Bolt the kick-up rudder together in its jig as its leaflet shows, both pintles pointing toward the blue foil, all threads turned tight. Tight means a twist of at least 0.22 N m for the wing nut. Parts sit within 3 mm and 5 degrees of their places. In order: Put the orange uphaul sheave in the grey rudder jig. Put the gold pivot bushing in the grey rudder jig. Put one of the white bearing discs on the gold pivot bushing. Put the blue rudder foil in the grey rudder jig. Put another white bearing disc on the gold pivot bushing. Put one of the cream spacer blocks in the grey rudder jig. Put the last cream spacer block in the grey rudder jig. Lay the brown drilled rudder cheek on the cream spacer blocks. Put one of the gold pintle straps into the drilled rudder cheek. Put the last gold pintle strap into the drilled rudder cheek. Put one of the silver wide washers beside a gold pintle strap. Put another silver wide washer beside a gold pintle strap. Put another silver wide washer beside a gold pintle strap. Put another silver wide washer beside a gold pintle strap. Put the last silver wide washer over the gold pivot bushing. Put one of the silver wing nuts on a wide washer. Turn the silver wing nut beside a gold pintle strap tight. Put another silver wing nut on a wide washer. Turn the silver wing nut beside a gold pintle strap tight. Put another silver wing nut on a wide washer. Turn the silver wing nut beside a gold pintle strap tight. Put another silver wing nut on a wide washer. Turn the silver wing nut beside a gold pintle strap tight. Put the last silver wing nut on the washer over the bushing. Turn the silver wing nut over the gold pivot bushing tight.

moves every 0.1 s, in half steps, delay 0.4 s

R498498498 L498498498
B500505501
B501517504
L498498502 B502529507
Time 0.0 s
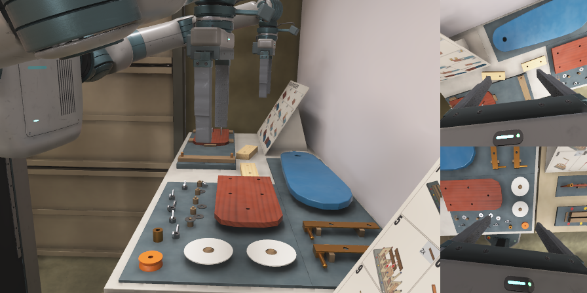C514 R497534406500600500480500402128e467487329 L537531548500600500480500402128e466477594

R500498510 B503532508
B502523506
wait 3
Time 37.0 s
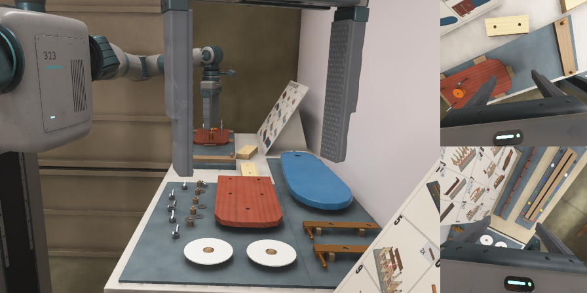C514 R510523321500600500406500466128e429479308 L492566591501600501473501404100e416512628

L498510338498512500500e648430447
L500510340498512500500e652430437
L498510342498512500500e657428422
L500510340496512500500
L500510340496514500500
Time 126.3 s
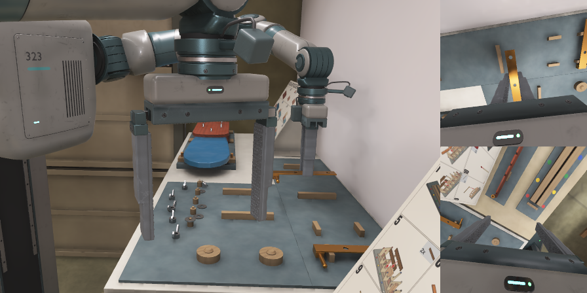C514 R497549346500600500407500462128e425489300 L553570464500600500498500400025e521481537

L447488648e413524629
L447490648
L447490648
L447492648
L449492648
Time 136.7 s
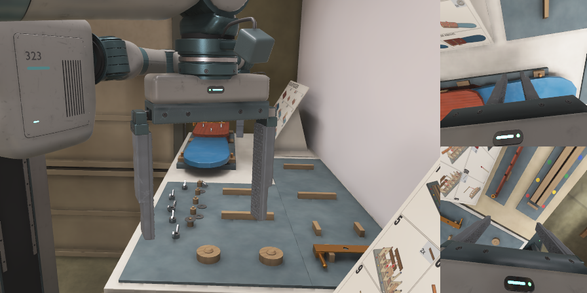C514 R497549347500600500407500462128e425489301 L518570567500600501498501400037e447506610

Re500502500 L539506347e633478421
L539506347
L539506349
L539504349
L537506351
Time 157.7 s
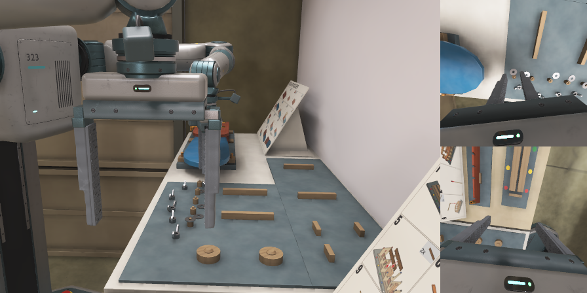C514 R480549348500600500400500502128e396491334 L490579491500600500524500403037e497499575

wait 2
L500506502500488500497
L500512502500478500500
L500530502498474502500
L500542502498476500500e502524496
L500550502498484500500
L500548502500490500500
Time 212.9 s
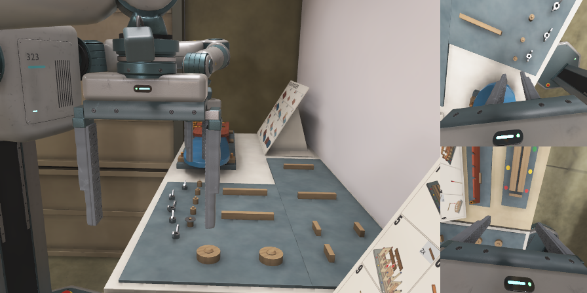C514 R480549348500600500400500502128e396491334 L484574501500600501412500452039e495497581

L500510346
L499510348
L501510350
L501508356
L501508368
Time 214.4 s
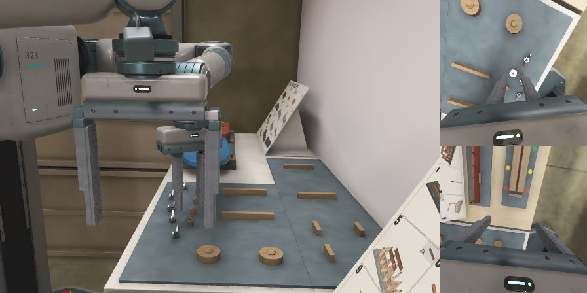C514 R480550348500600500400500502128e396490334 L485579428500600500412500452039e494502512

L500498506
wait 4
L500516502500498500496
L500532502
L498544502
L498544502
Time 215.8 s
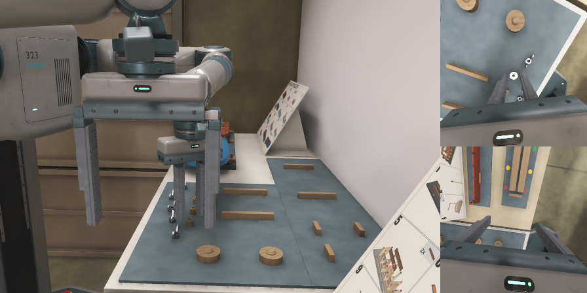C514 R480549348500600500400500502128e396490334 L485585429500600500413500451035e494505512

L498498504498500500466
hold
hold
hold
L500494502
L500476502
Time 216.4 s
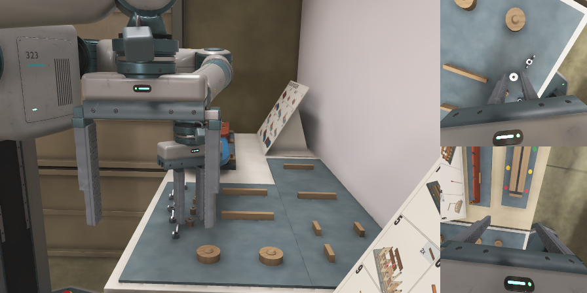C514 R480549348500600500400500502128e396490334 L485587429500600500413500451030e494507512

L500456508
L501440536
L501438574
L504448610e526460601
L505462634e526468619
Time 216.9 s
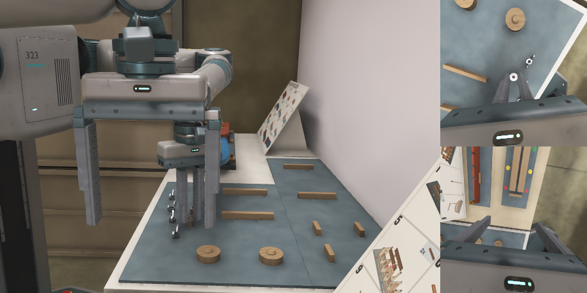C514 R480549348500600500400500502128e396490334 L485587429500600500413500451021e494506513

L505478648
L503486652
L504490654
L504490656
L504492656
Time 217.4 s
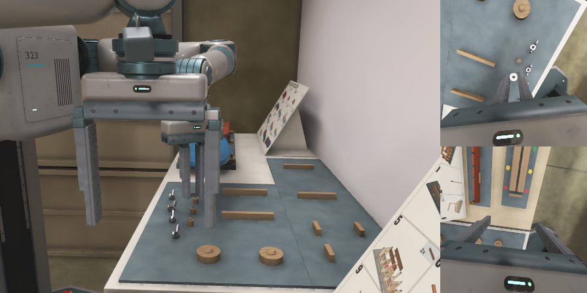C514 R480549348500600500400500502128e396490334 L486577442501600499413500451021e498500526

L504492656e487494650
Re508496502 L504494656e477492651
L504494656
L504494656
L504492656
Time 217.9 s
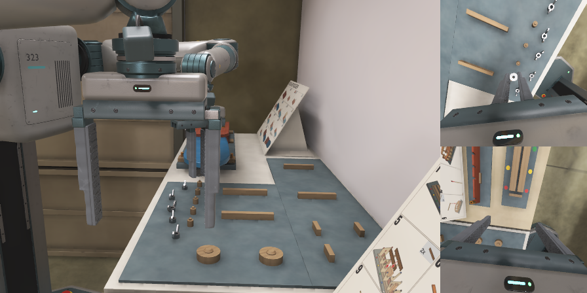C514 R480549348500600500400500502128e396491334 L487575467500600499413500451021e500498555

L504492656
L502492656502500500500
L504492654e421500641
L504492654e411500639
L505492652e403500633
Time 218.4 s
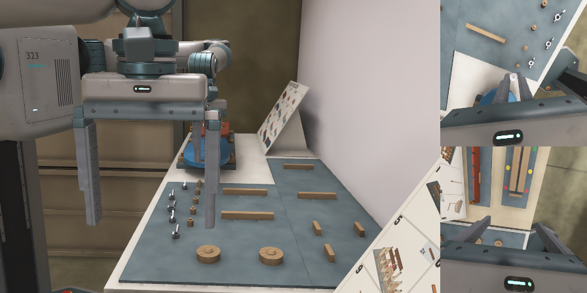C514 R480549348500600500400500502128e396490334 L488573499500600499413499452021e494497585

L504492654
L502492654
L502492654
L502492654
L505492652502500500500
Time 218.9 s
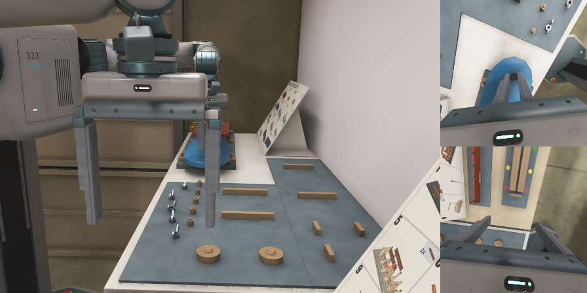C514 R480549348500600500400500502128e396490334 L490572529500600499413500452021e478497613

L505492652
L505492652
L504492654
L504492654
L504492654
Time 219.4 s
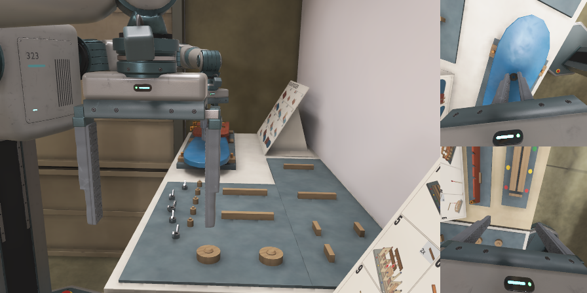C514 R480549348500600500400500502128e396491334 L491571558500600499412499452021e455500636

L503492652
L503492644
Re506500502 L503492634e431514522
L502494610
L501494582
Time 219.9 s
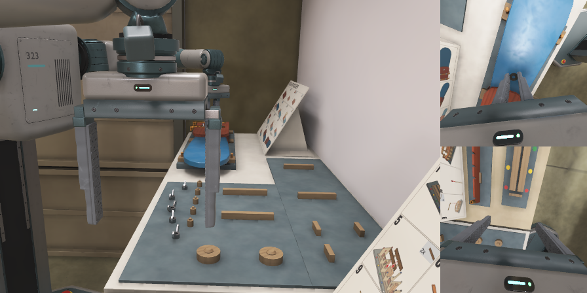C514 R480549348500600500400500502128e396491334 L492570587500600499412499452021e432503648

L500496550
hold
L498498510
hold
hold
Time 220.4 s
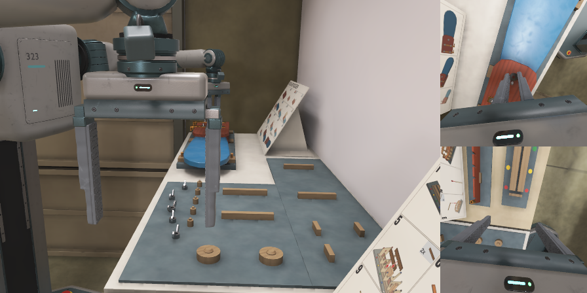C514 R480549348500600500400500502128e396491334 L493569611500600499412499452021e418505652

hold
hold
hold
L496498496
hold
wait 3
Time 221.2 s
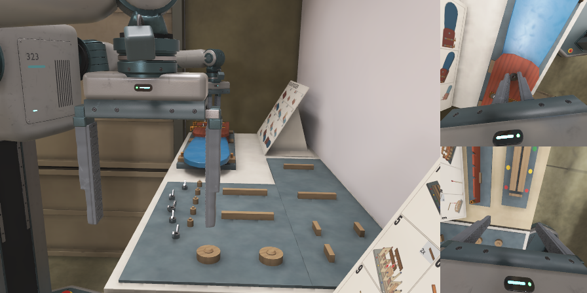C514 R480549348500600500400500502128e396490334 L493569614500600500412500452021e417505653

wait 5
L492500514
L485506523
L485514527
L487520520
L494524510
L498524504
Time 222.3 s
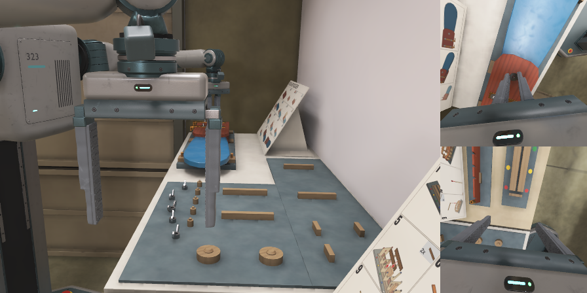C514 R480549348500600500400500502128e396491334 L493569614500600500412500452021e417505653

L498526500
L498524500
hold
L498508500
hold
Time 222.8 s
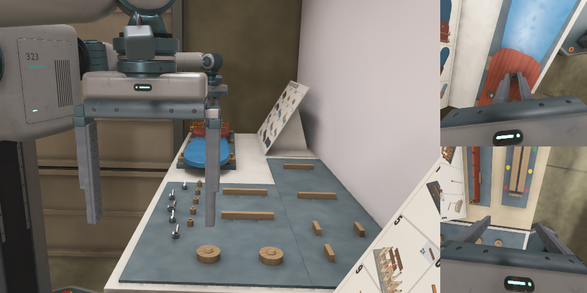C514 R480549348500600500400500502128e396490334 L491573618500600500412500452021e414505653

hold
L496500500500502500514
hold
hold
L498500500500500500500
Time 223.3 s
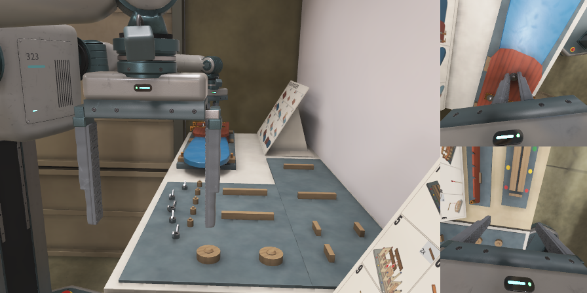C514 R480549348500600500400500502128e396491334 L491576618500600500412500452021e414505653

hold
hold
hold
L498500500
L498496500
L498476500
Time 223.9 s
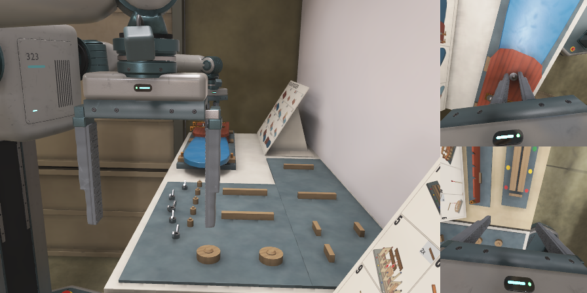C514 R480549348500600500400500502128e396490334 L491576618500600500412500452036e413505653

L498456494
L495440462500504500500
L489442424500508500495
L486460385500514500500
L483482361500516500500
L479500349500518500500
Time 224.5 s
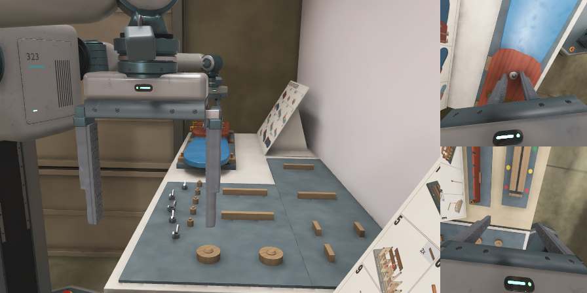C514 R480549348500600500400500502128e397491334 L491572617500600500412500452035e413505653

L480508343500518500500
L478512341500518500500
Re504502502 L480514341498518502500e620484450
L480516341498518502500e628480439
L480514341498518500500
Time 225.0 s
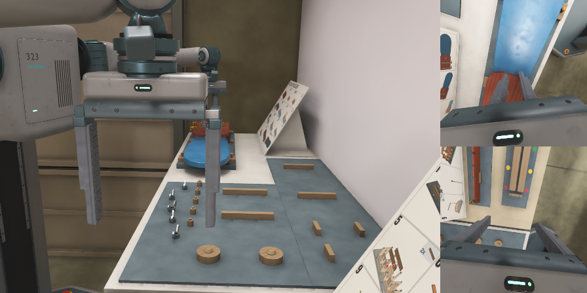C514 R480549348500600500400500502128e396490334 L489567595500600500408500460030e423504651

L478514341498518500500
L478516341498518500500
L478516341498518500500
L480516341498518500500e639488375
L480516341498518500500
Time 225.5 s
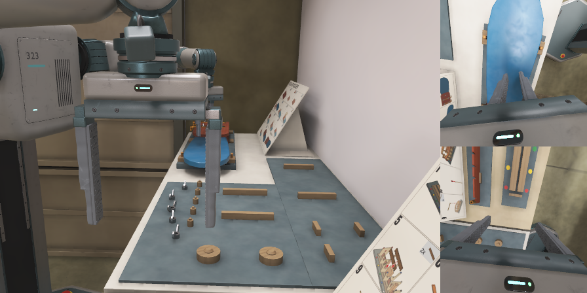C514 R480549348500600500400500502128e397491334 L485570565500600501404500471030e445501642

L480516341498518500500
L480514341498518500500
L478514341498518500500
L478516341498518500500
L478516341498518500500e580504329
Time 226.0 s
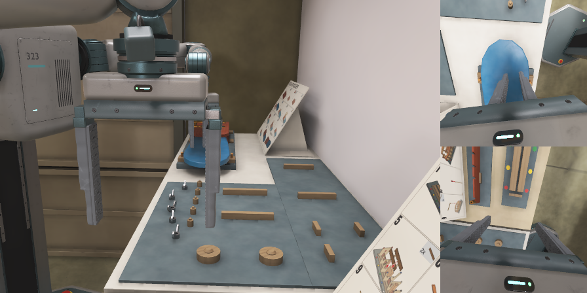C514 R480549348500600500400500502128e396491334 L482573535500600501401500483030e471498621

L479516347498516500500e564508332
Re506500502 L481514357498516500500e552506342
L484512383500514500500
L487506413
L492504448498506500500
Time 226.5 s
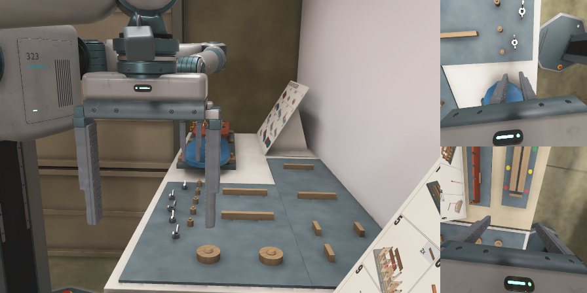C514 R480549348500600500400500502128e396491334 L478577504500600501400500495030e492499590

hold
hold
hold
hold
hold
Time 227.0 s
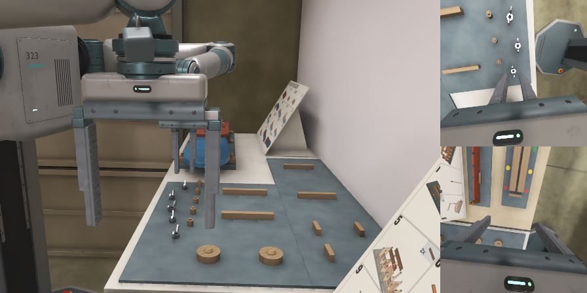C514 R480550348500600500400500502128e396491334 L476579485500600501400500502030e499500566

hold
hold
L500500506
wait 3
L498498502
hold
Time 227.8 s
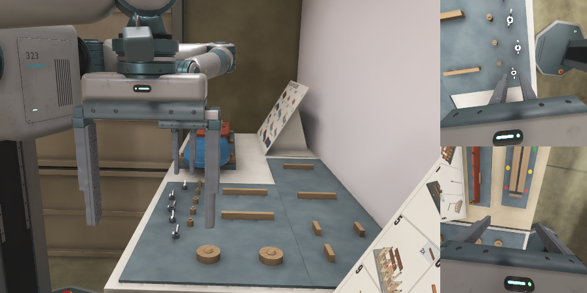C514 R480549348500600500400500502128e396491334 L476579484500600500400500502030e499500565

hold
L498512502500496500496
L498528502500494500500
L498544502500494500500
L500552502
L500548502
L498542504
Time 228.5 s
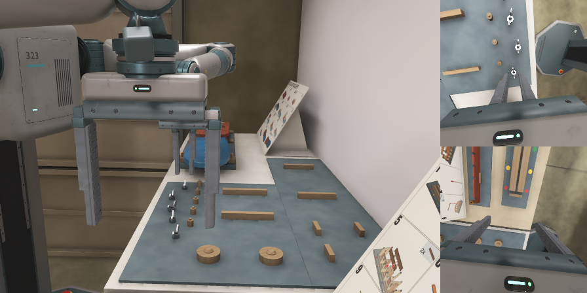C514 R480549348500600500400500502128e396491334 L476580485500600500400500501026e499500566

L498526502
hold
hold
hold
hold
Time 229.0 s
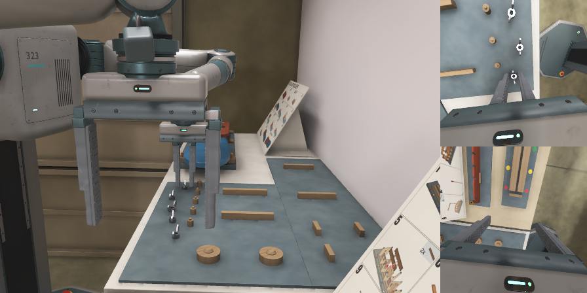C514 R480549348500600500400500502128e396491334 L476588485500600500400500499026e499506565

L498498502500500500474
hold
hold
hold
L500496502
L500476502
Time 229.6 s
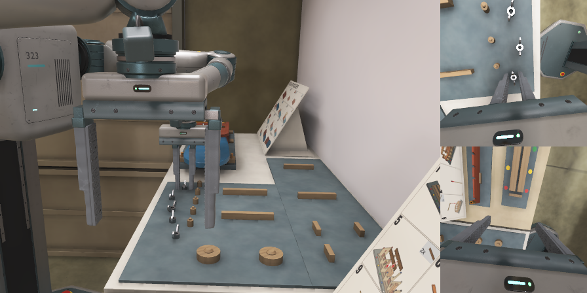C514 R480549348500600500400500502128e396491334 L476590485500600500400500499019e499508565

L500454506500498500500
L503428528500492500500
L508418556500484500500
L515428593500474500500e476452607
L518450623500466500500e461466633
Re508502502 L523470643500460500500e446480654
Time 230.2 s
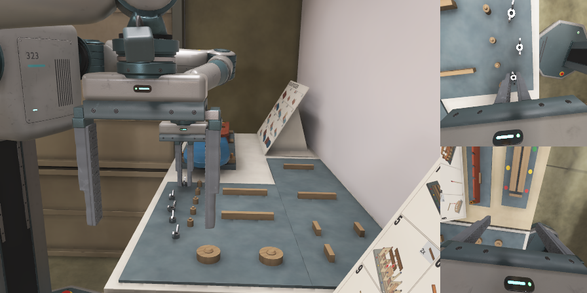C514 R480549348500600500400500502128e396491334 L476586485500600500400500499015e499506565

L525484653500456500500e434494660
L524486657500454500500e420498665
L522490659502454500500e410500661
L522492659502454500500e400504653
L524490657502456500500e393504642
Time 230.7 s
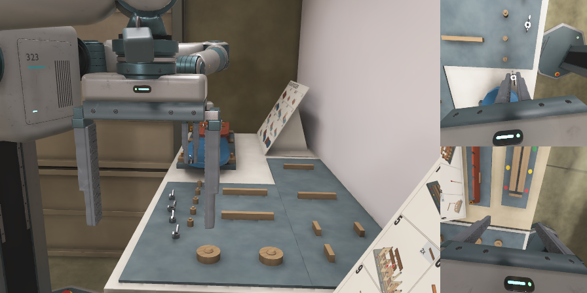C514 R480550348500600500400500502128e396491334 L480575504500600500402500480015e494499584

L524490655502456500500
L524492655502456500500
L524492657502454500500
L524492657502454500500
L524492657500454500500
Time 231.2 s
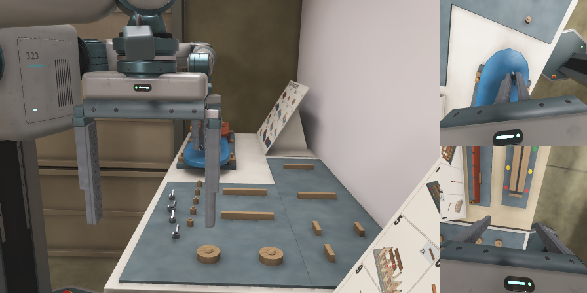C514 R480549348500600500400500502128e396491334 L485573533500600500412500452015e477498615

L524492657500456500500
L522492657502454500500
L522490657502456500500
L522490655502454500500
L524490655502456498500
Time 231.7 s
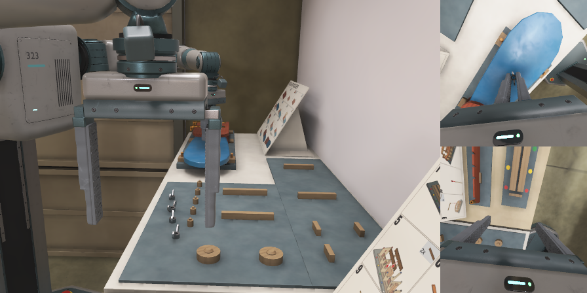C514 R480549348500600500400500502128e396491334 L490572563500600499430499428015e453501637

L524490655502454498500
L524490655502454498500
Re504500500 L524490655502454500500e445510518
L522490657502456500500
L524490655502456500500
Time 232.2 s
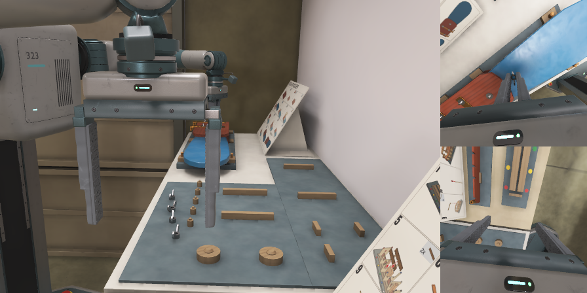C514 R480549348500600500400500502128e396491334 L495571592499600499454499411015e432503648

L524492655502456500500
L524492655502454498500
L524490655502454498500
L524490655502454498500
L525490653502456500500
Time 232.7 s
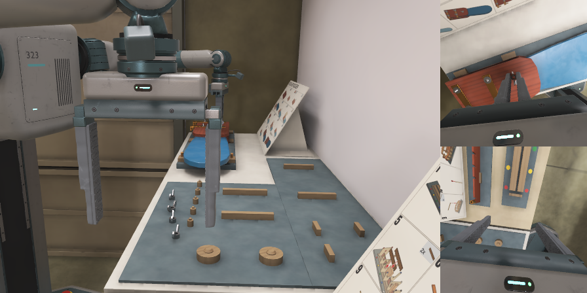C514 R480549348500600500400500502128e396491334 L500569622499600499483499402015e421504652

L523490647504458500500
L521490637504460500500
L518492613504468498500
L513492585504474498500
L508494550
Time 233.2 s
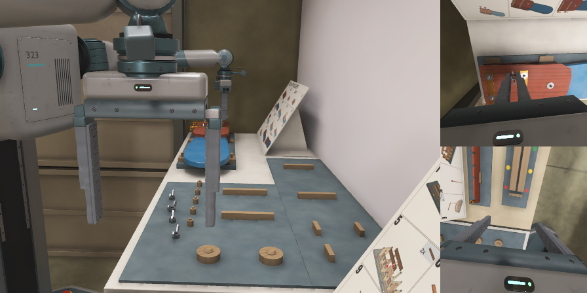C514 R480549348500600500400500502128e396491334 L505568652500600498512498401015e419504652

hold
L502496508
hold
hold
hold
